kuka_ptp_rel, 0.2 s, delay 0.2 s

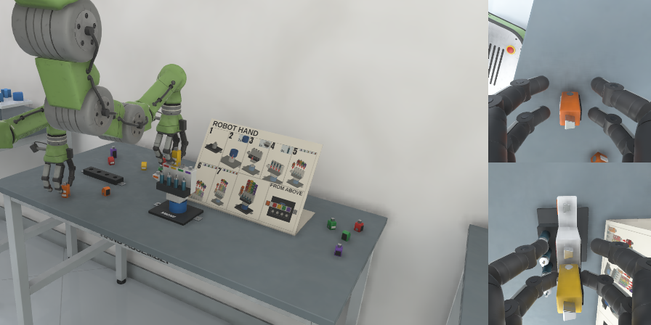R joints -16 19 36 53 128 135 143, 578 -56 941, 2 -2 -100, 100 5 2, 42, tips 19 -29 146, 18 29 147, -18 17 144, -18 -17 143. L joints 13 -22 44 73 39 -116 -131, 412 278 801, 0 0 -100, 92 40 0, 42, tips 18 29 147, 18 -29 147, -18 -29 147, -18 29 147. Torso joints 777. Base. Camera -450 -890 1442, 82 45 -35, 51 -85 9

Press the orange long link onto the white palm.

R: PTP_REL {A1 -0.11, A2 -0.64, A3 2.01, A4 0.05, A5 -1.75, A6 2.41, A7 -1.64}
R: GRIP(42.1)
L: PTP_REL {A1 0.08, A2 -0.43, A3 0.15, A4 0.43, A5 0.05, A6 -0.04, A7 -0.05}
